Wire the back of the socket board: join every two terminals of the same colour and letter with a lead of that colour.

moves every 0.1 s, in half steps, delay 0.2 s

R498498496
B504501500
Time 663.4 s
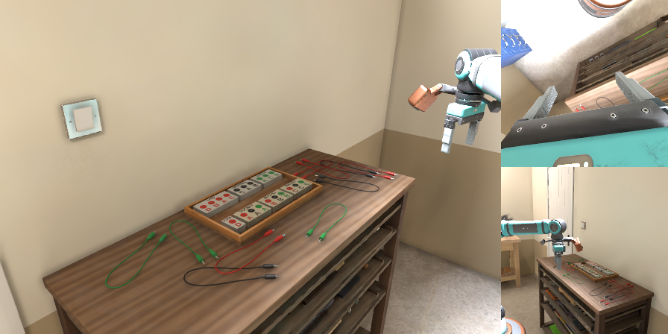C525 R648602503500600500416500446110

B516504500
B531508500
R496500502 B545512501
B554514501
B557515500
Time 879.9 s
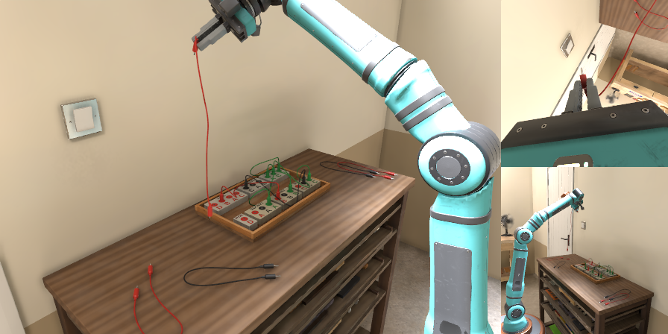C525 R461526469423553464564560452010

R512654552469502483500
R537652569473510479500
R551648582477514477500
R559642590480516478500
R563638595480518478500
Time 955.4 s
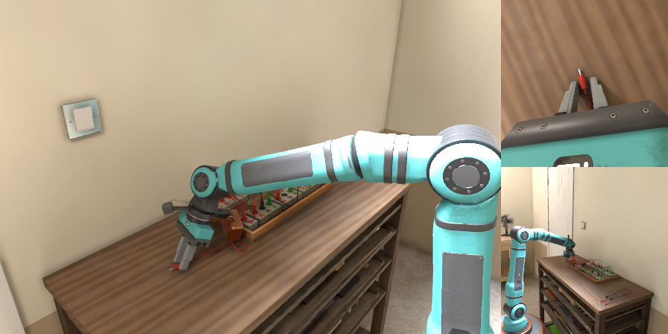C525 R451658443462589475446500584023

hold
hold
R503496501
R503484503
R504464505503498497500
R508440527511492484500
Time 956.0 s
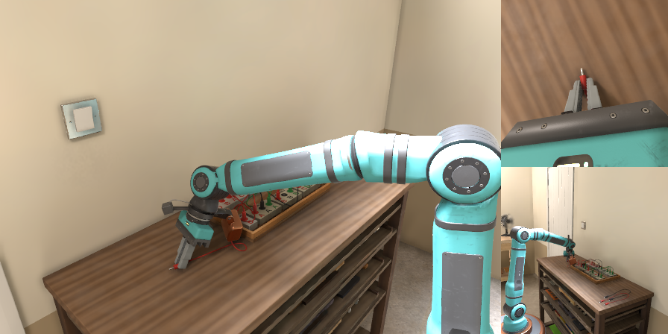C525 R451658443462589475446501584010

R514420557523486468500
R519420583536480452500
R522428595544478441500
R521442593551478436500
R519450590555478437500
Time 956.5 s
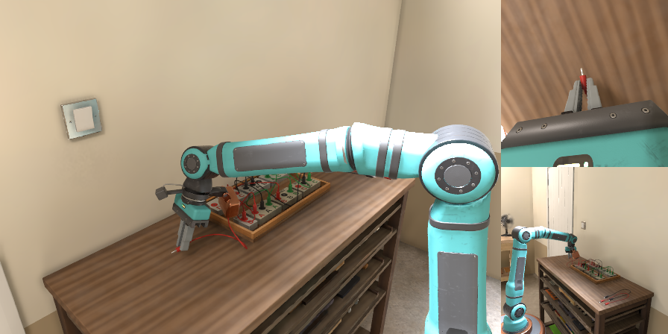C525 R453645453482597486439500579010

R518452586560480437500
R517452584562484436500
R517452584562488438500
R519452588564492437500
R519446594563494440500
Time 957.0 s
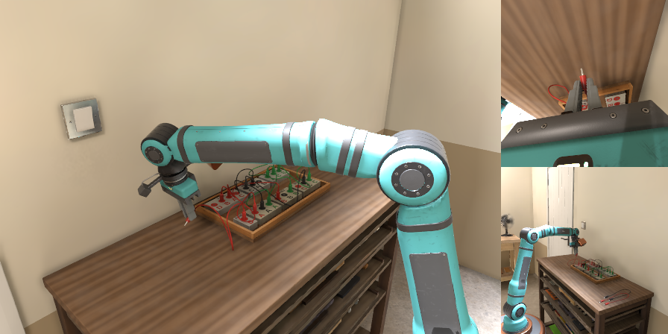C525 R457634474530590531428500569010

R518442601564498442500
R517442604555500450500
R516446598543500459500
R513462579528500475500
R511482554516498487500
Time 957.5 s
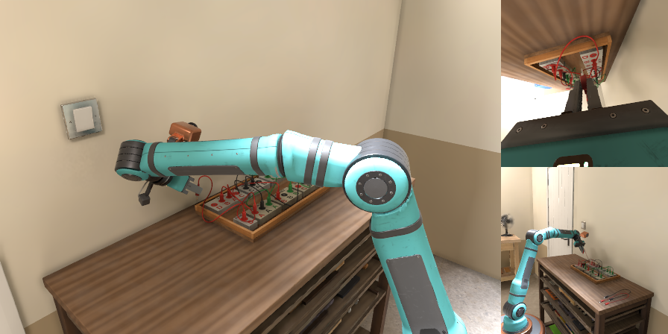C525 R460623494558553562427500568010

R506498530
hold
hold
hold
R505508511
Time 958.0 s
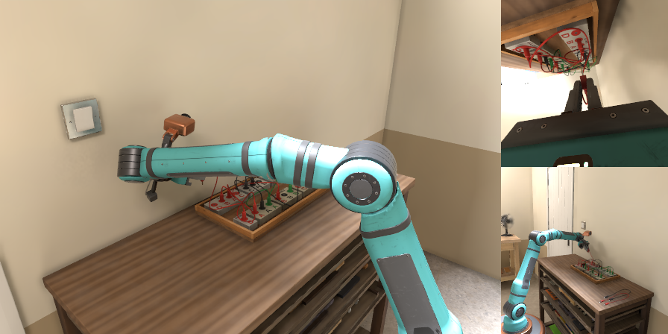C525 R461622501560545566426500567010

R505520522
R505546531499502498500
R505568531
R505584522
R504584509
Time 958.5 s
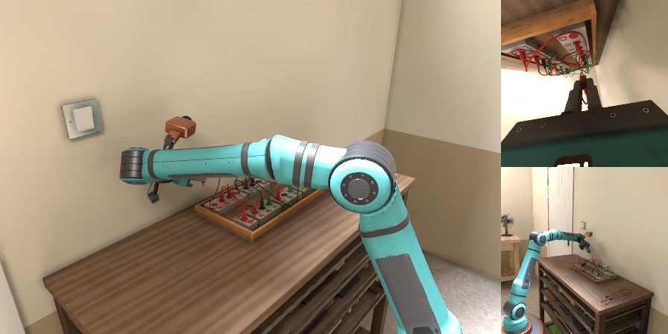C525 R461628506561545565427500568010

R503566501
R504546498
R510524502
R519510503
R527502506
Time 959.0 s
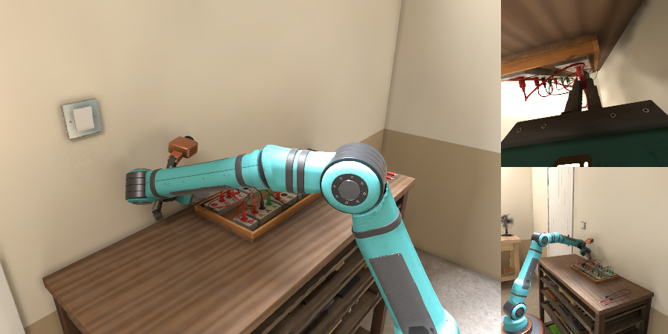C525 R462642507561545565427501568010

R532498508
R532498508
R527498508
R518498505
hold
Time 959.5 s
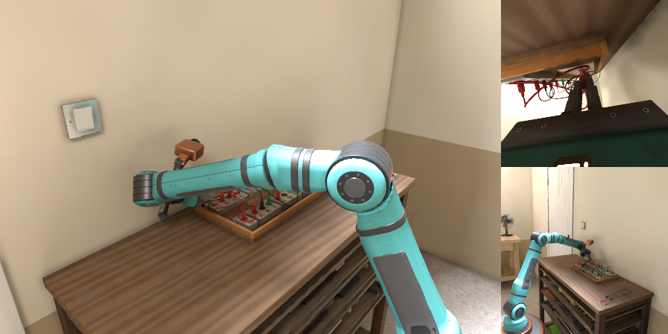C525 R467643509561545565427501568010

R504502500
R504508498
R504514498
R502520499
R503524501
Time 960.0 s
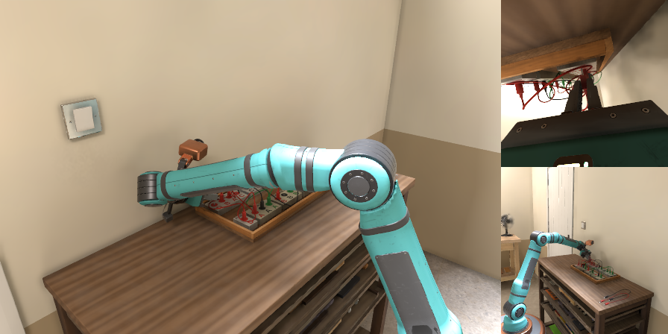C525 R468644509561545565427501568010

R503524501
R503520501
hold
R503506501
R504500500
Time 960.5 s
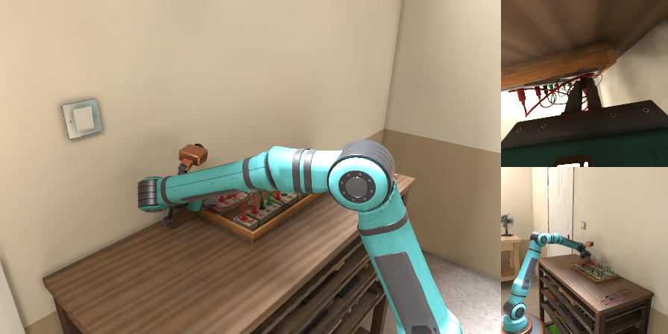C525 R468647509561544566427500568010

R504496500
R504494500
hold
hold
R504494500500500500513
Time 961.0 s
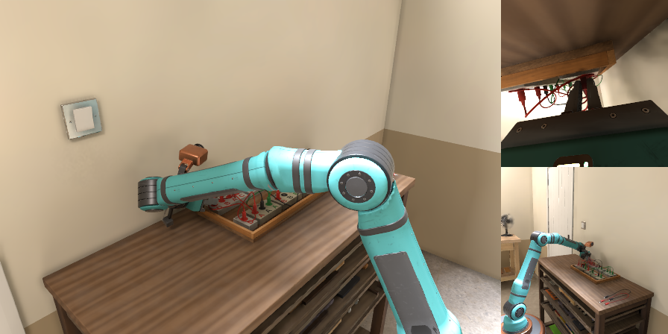C525 R468647509561545565427501568010

hold
hold
hold
hold
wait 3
R495490493501498502500
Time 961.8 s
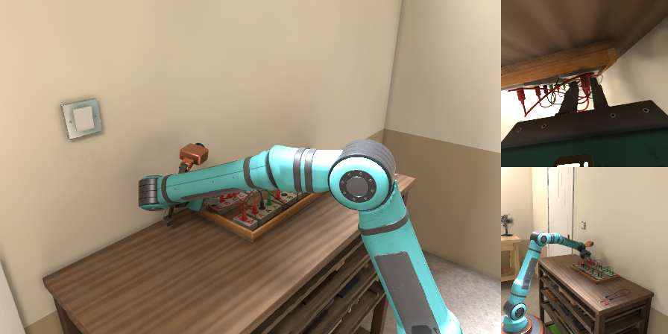C525 R468647509561545565427501568023

R487474484502496506500
R481448471504494509500
R479418461506494515500
R509402474507498517500
R560406509506506515500
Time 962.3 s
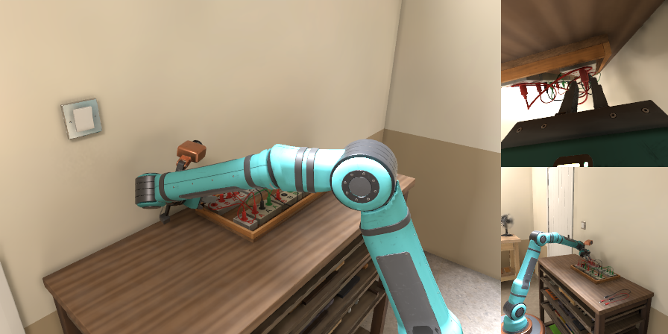C525 R465638504556547568425495566023

R610422546504514509500
R639436568503518507500
R647448571502522506500
R651458572502524504500
R653466571500528504500
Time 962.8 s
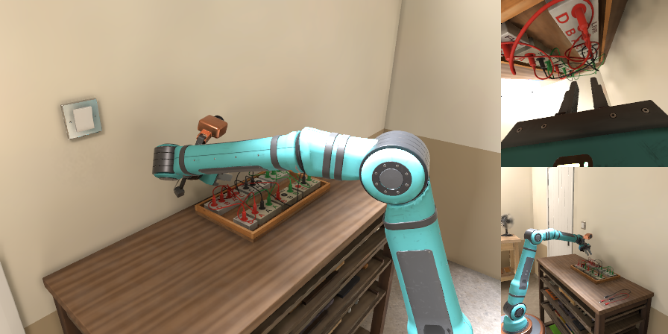C525 R488623515560549563433488573023

R656474572499532507500
R656480572497540512500
R655484570495546518500
R654488568494552522500
R654492568493556525500
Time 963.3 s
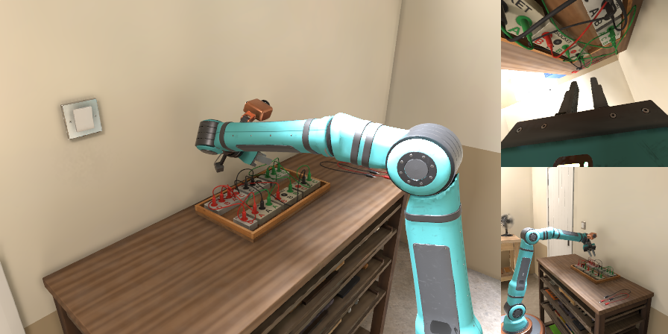C525 R517619528569555547452486587023

R654494568493558525500
R653496566493560525500
R651500567495558524500
R651502565494558522500
R651506565495554519500
